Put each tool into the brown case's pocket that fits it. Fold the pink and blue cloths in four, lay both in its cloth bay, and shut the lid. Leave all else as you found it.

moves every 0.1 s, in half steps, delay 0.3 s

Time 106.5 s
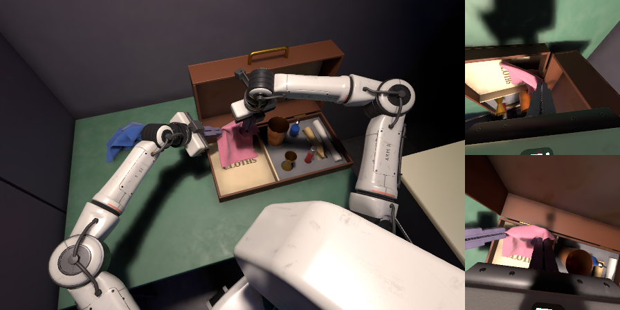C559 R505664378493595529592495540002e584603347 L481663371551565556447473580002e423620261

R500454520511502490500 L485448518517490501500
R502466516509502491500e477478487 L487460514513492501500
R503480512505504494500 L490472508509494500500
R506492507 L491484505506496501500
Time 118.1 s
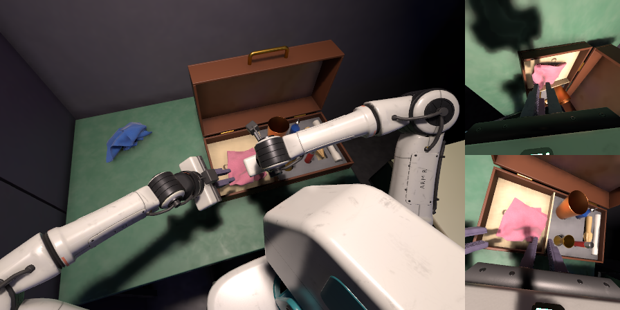C559 R521667339511591541592475529025e586589324 L491665328548573549456471585017e408596243

R470500498500492500500 L475500488500492500500 B500500483
R472500498500492500500 L474500490500494500500 B500500484
R477500498500492500500 L478500490500494500500 B500500486
R477500496499494502500 L480500491500494500500 B500500488
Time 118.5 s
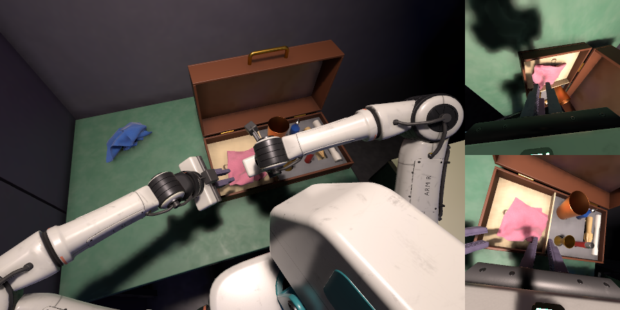C559 R521667339511590541592475530025e586589320 L491665328547573549456472585017e406596245

R479500497499494502500 L482500492500494500500 B500500490
R481500498500494500500 L483500494499494502500 B500500492
R483500499 L485500493 B500500494
R487500499502498501500 L489500495500498500500 B500500495
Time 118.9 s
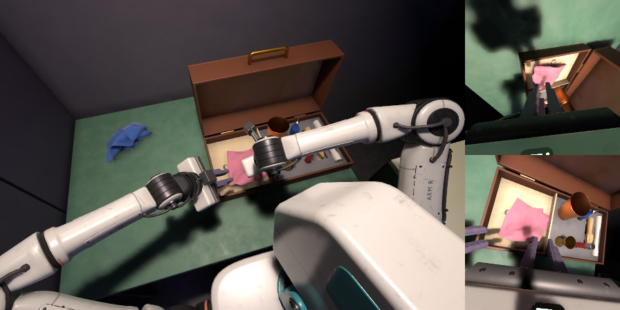C559 R520667339511591541592475531025e586589318 L490665328547573549455472585017e404599245

R489500500500496500500 L491500496500498500500
R492500499 L495500498500498500500
R494500499500498500500 L495500498500498500500
L495502498500498500500
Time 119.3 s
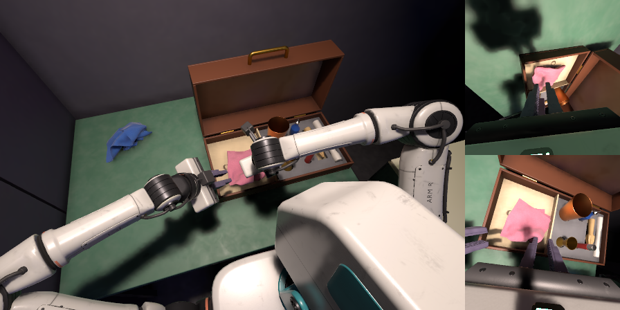C559 R518667339510591541591475532025e585590317 L488665327546573550454472584017e403600244

hold
L500500500
hold
R500500500
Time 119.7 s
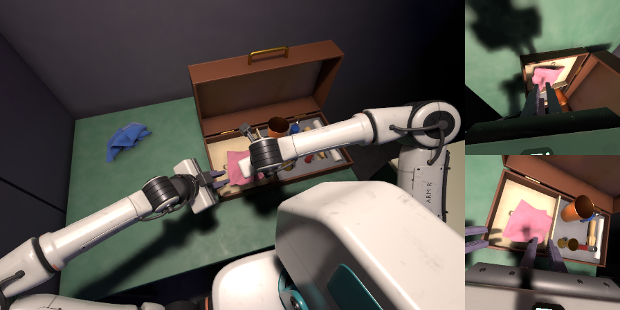C559 R517667339510591541591475534025e584590318 L487665327546573551453471584017e402601243

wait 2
R489502510498504505503
R474502523493510510506
R454506538490516513500
R437510553486520516500
R425518565484526517500
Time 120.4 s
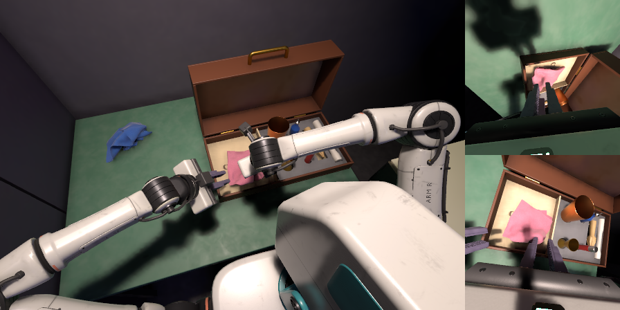C559 R516667339508591541592477533025e584590318 L487665327546573551453471584017e402600243

R420526569484528517500
R427534564484526515500
R438538555486522511503
R453530540490516508500
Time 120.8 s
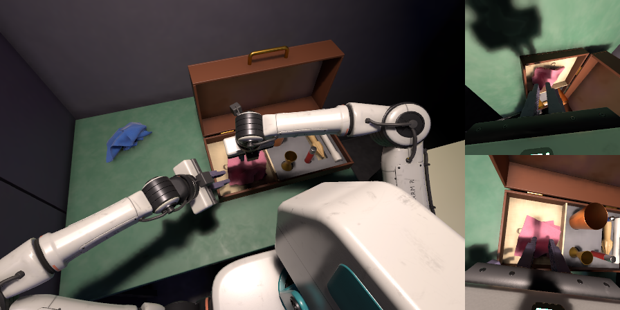C559 R504670350504595530597490520031e575598323 L487665327545573551453471584017e402600243

R470520524496510505500
R486510511
R494504504501502503500
hold
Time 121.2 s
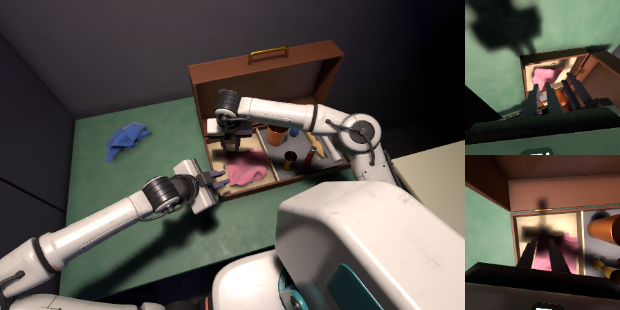C559 R490677362501598518600499504034e561609325 L487665327545573551453471584017e402600243

R499500502500500500500
hold
hold
R500514500
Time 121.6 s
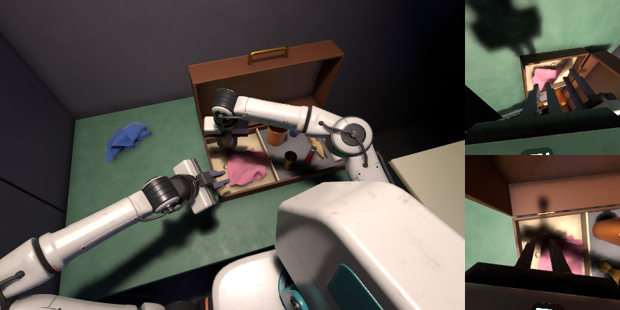C559 R488678363500598517600500501034e559611325 L487665327546573551453471584017e402600243

R502530501
R503542503
R503542503
R502532501
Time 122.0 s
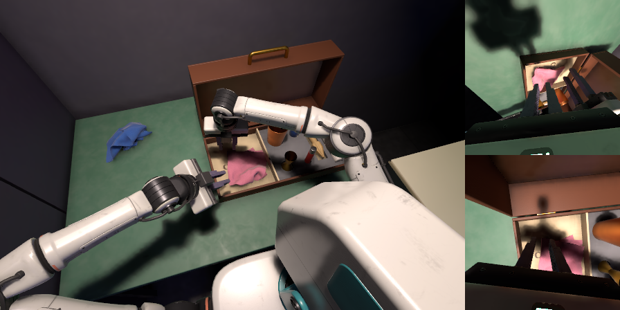C559 R488679364500598517600500501034e559612325 L487665327546573551453471584017e402600243

R500518500
R500508500
hold
hold
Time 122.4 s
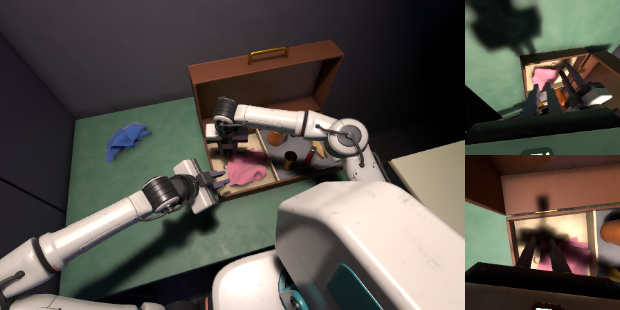C559 R489687364500598517600500501034e559615327 L487665327546573551453472584017e402600243

R500502500
hold
R500504500
R500504500
R500504500500500500490
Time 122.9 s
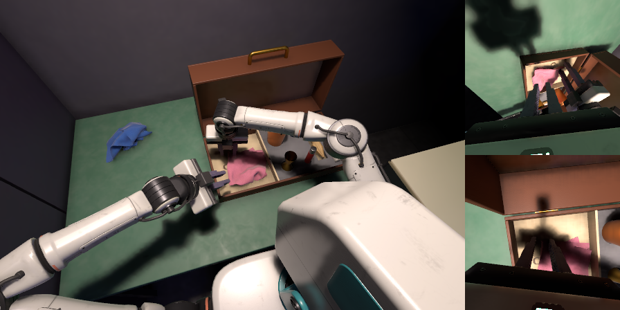C559 R489689364500598517600500501034e559616327 L487665327546573551453471584017e402600243

R504504502
R508504501500500500480
R511504500
R509504500500500500481
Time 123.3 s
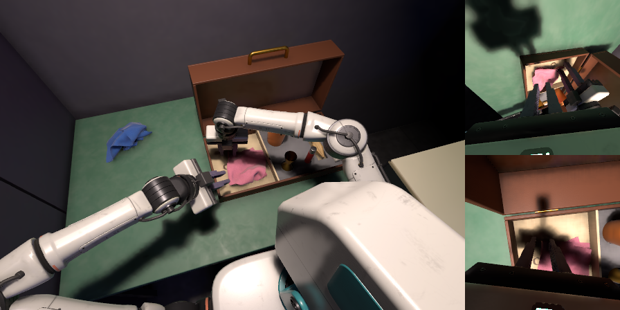C559 R489689364500598518600500501034e559616327 L487665327546573551453471584017e402600243

R509502500
R509504500500500500495
R510506502
R510506502
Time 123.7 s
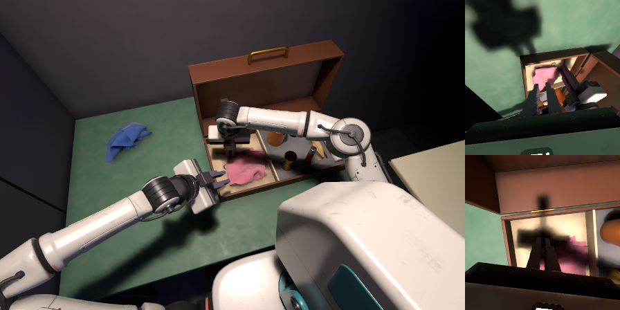C559 R491689364500598518600500501009e561615328 L487665327546573551453471584017e402600243

R506508501
hold
hold
hold
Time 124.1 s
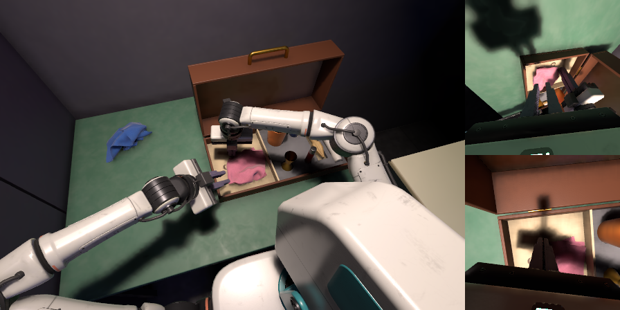C559 R492689364500598518600500501002e563615328 L487665327546573551453471584017e402600243

hold
R503500497497500503500
R502490495495502506500
R503476493495504511500
R504462486495506515500
R509456480495510522500
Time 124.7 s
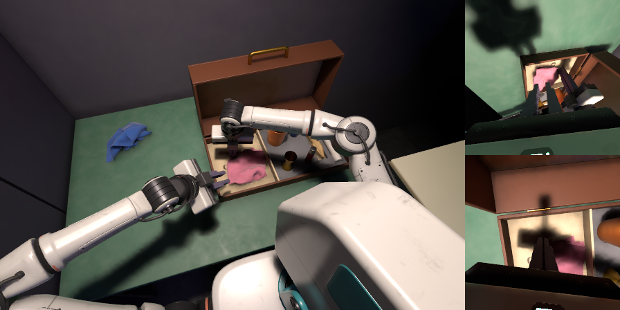C559 R493689364498599516600501501002e564615329 L487665327546573551453472584017e402601243

R514454474492512527500
R519454467487512534500
R522456462479512537500
R528462458470512537500
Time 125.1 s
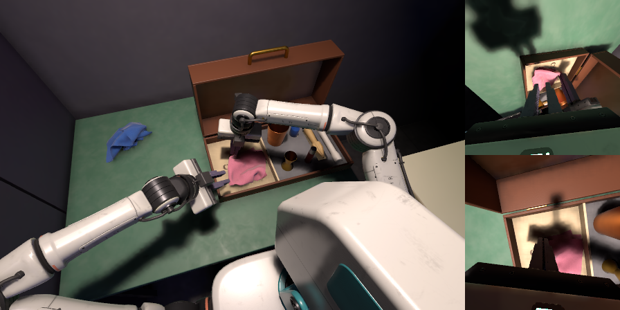C559 R494681361486598513599515495002e573612330 L487665327546573551453472584017e402601243

R532470459465512534500
R536482464465512534500
R541492468465512533500e594546488
R541496472467510529500
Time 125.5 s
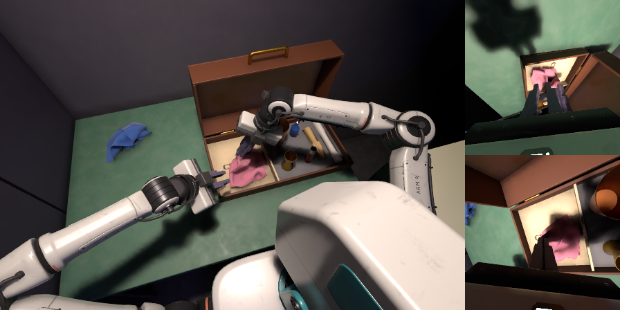C559 R500672352461592500590539481002e595613330 L487665327546573551453472584017e402601243

R537498477473508525500
R527500484481506518500
R516500490486502511500
R507500494491500505500
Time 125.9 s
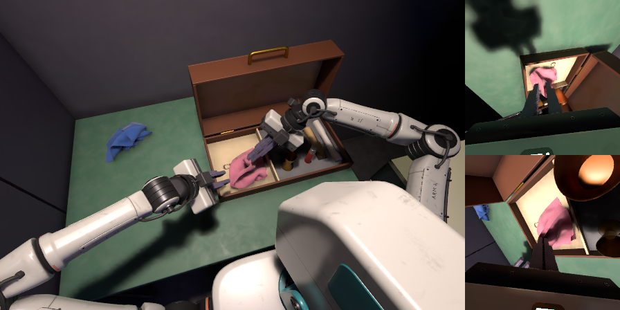C559 R508670346440578484577551463002e616623328 L487665327546573551453472584017e402601243

hold
hold
hold
L500502504504510506500e495512511
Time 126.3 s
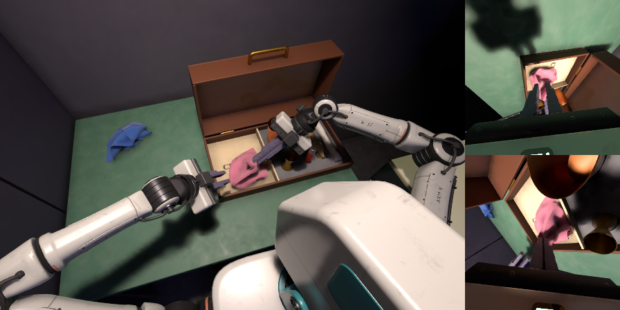C559 R511670344434572478573554457002e623628325 L487665327546573551453472584017e402601243

L500502509510524516503
L500504520518540528500e499512530
R500500500499500502500 L501506527526554540505
R500500500 L500508533531564547500
L501508536535572549500
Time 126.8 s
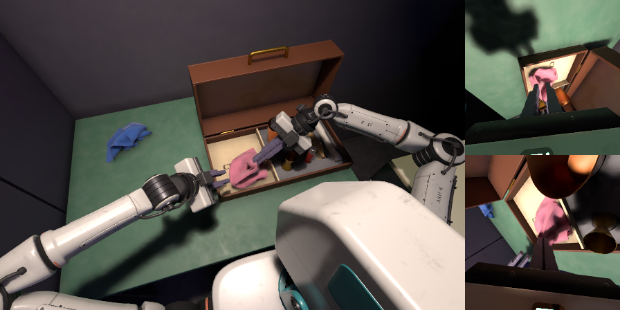C559 R511670344434572478573553457002e623628325 L487666328546574549462466586017e401602245

L501508538536576551500
L501510538536576551500
L502512538534578551500e518500543
L504516539533580548504e521502545
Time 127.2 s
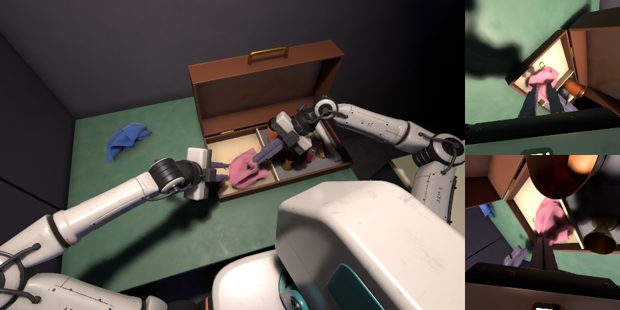C559 R511670344434572478572554457002e623629325 L487667333543578546509446584022e403603254

L510520540531580547500
L514526542531582547505
L516530542529582546500
L517532541529582544500
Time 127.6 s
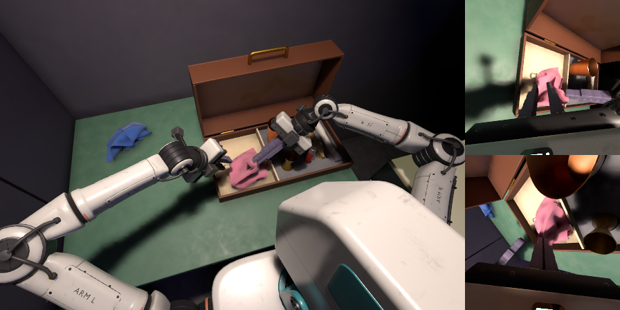C559 R511670344434572478572554457002e623629325 L488670343538583542576446537022e407604264

L518528539526578540500
L515526535521568536500e530510540
L511518525515550524500
L507512514510532516500
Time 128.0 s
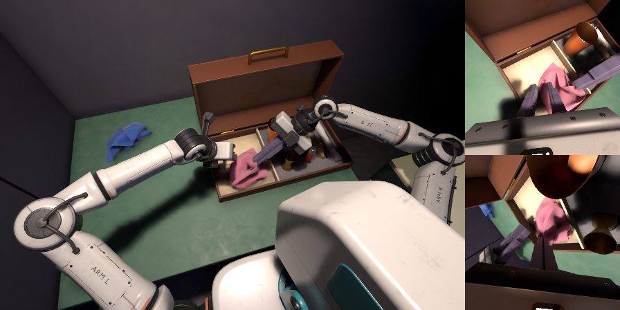C559 R511670344434572478572554457002e623629325 L491676352534586538593476473027e413607276

L503504508506516507500
hold
L500500500502500501500
hold
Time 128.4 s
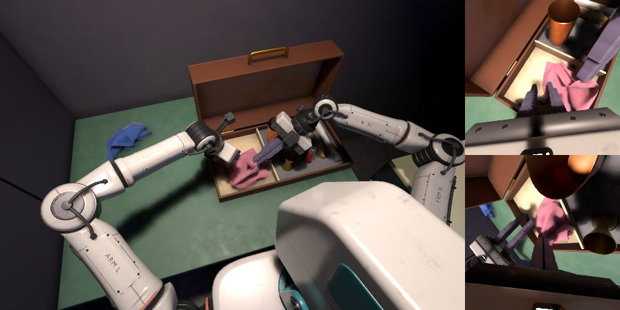C559 R511670344434572478572554457002e623629325 L494680357530588535578498437027e419609283

hold
hold
L494506504
L490514508
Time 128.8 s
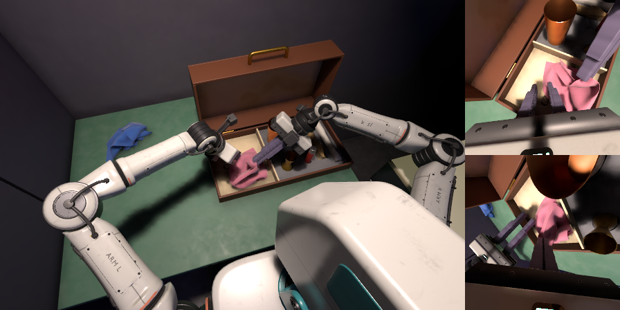C559 R511670344434572478572554457002e623629325 L494681358530588536576500435027e419609283

L490524508
L493526506
L500522500
L506516496
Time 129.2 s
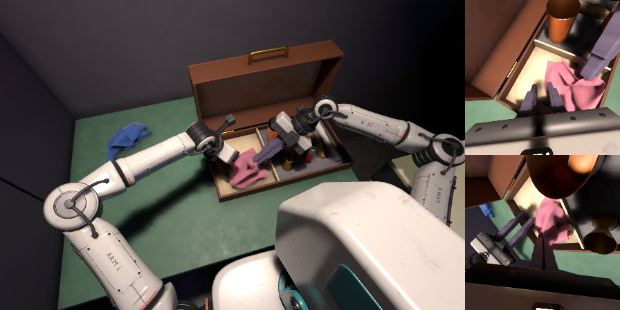C559 R511670344434572478572554457002e623629325 L493683359530588536576500435027e418610284

L508512493
L507508494
hold
hold
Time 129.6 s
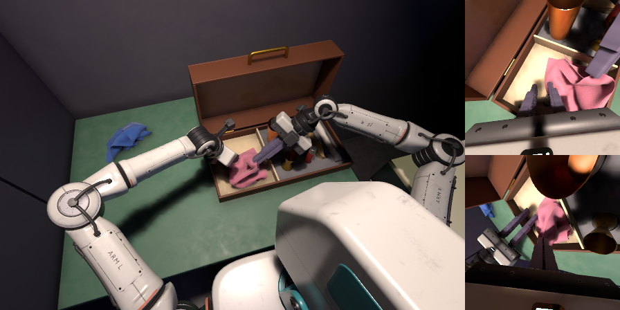C559 R511670344434572478572554457002e623629325 L493687359530588536576500435027e418612284

L501500498
hold
L500500500
hold
L501504503
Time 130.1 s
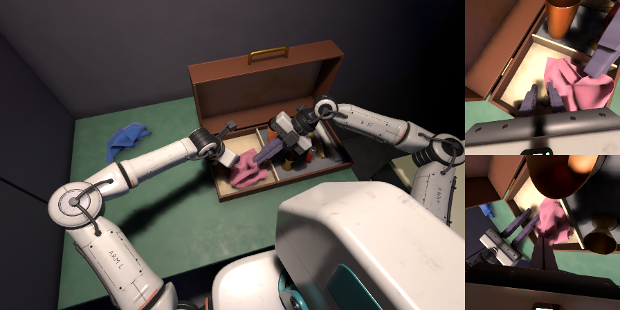C559 R511670344434572478572554457002e623629325 L494688358530588536576500435027e418612285

L501506503
L501506503
L504506502500500500496
L504508500
L506508496500500500487
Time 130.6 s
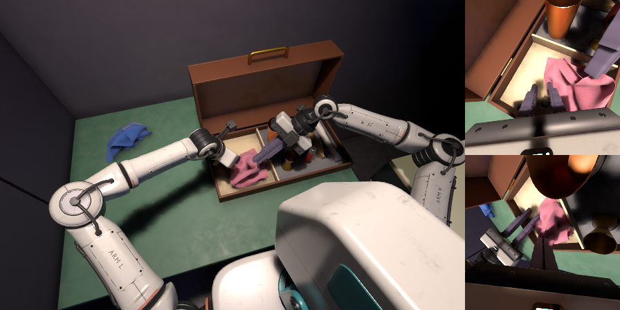C559 R511670344434572478572554457002e623629325 L494688358530588536576500435027e419613285

L507508494
L504508495499500502492
L505508494
L505508494497500501492
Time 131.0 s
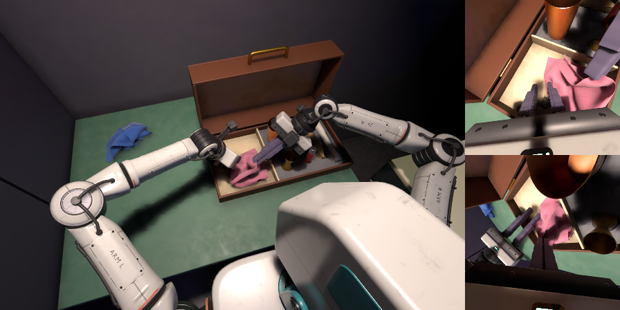C559 R511670344434572478572554457002e623629325 L495688358531588536576500435017e419613285

L508508493
hold
L504508495
L502510496
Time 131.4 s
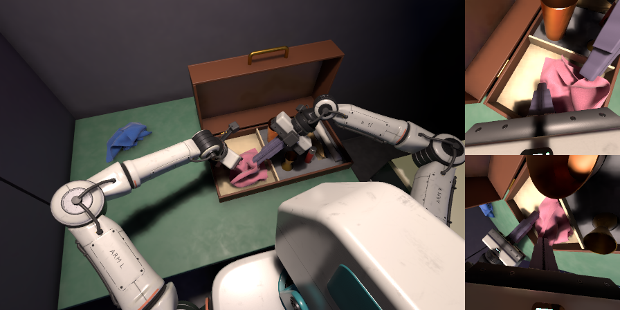C559 R511670344434572478572554457002e623629325 L496688357531588536576500435000e419612286

hold
L501510498
hold
hold
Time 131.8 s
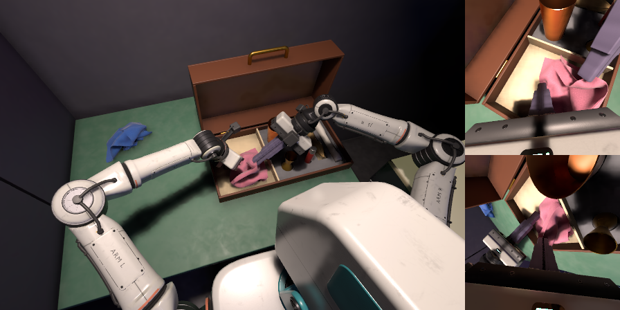C559 R511670344434572478572554457002e623629325 L497688357531588536576500435000e420612286

L499508497
L498506499499504502500
L496504500501508503500
L491504505503514503500
L491506511503518503500
L490506513505520504500
L489506515505522504500
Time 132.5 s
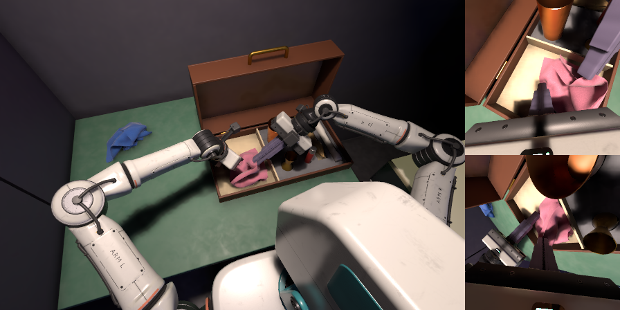C559 R512670344434572478572554457002e623629325 L496688357531588536574501432000e419613286

L487504514505522504500
L486506516506524505500
L487506514507524503500
L487506514505522502500
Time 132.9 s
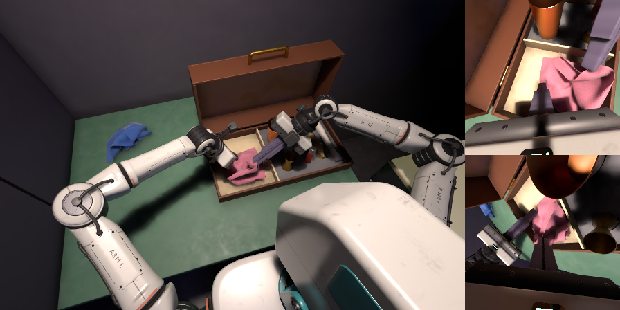C559 R511670344434572478572554457002e623629325 L494688360535588533562506422000e418616286

L490506513505520504500
L491506511505518504500
L492506507503514503500
L493506506504508502500
